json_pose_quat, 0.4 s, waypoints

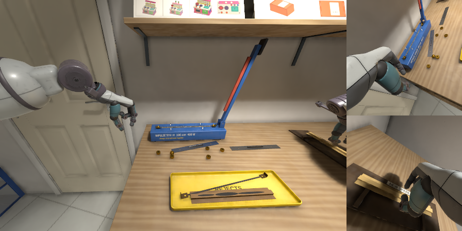R 930 -703 57, 0 -2 -100, 11 -99 2, 9, tips 24 37 133, 26 80 135, 9 54 93. L 655 337 180, 0 0 -100, -91 43 0, 14, tips 21 -34 153, 23 -83 154, 8 -54 93. Base. Head 14 26. Camera 265 22 447, 87 22 -44, 24 -97 0
{"right": {"position": [0.930, -0.703, 0.057], "rotation": [0.012, 0.998, 0.057, -0.003], "gripper": 0.009, "thumb": [0.024, 0.037, 0.133], "index": [0.026, 0.080, 0.135], "middle": [0.009, 0.054, 0.093]}, "left": {"position": [0.655, 0.337, 0.180], "rotation": [0.001, 0.536, -0.844, 0.001], "gripper": 0.014, "thumb": [0.021, -0.034, 0.153], "index": [0.023, -0.083, 0.154], "middle": [0.008, -0.054, 0.093]}, "base": [0.000, 0.000, 0.000], "head": [0.243, 0.453]}

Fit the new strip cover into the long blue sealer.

{"right": {"position": [0.931, -0.702, 0.044], "rotation": [0.011, 0.998, 0.063, -0.002], "gripper": 0.008, "thumb": [0.024, 0.039, 0.132], "index": [0.026, 0.079, 0.134], "middle": [0.009, 0.054, 0.092]}, "left": {"position": [0.654, 0.337, 0.180], "rotation": [0.001, 0.541, -0.841, 0.002], "thumb": [0.022, -0.035, 0.153], "index": [0.023, -0.082, 0.154]}}
